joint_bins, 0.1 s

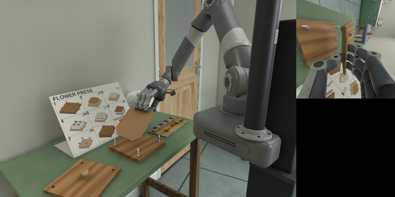R joints 34 35 31 123 27 69 -161, 450 179 979, -19 84 -51, -10 50 86, 0, tips 0 -12 175, 30 9 177, 0 9 177, -30 9 177. Torso joints 753. Base. Camera -293 671 1279, 79 -55 -27, -58 -81 -3

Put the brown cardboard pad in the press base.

132 133 133 128 126 123 131 0 128 128 128 128 128 128 128 128 128 128 128 128 128 128 128 128
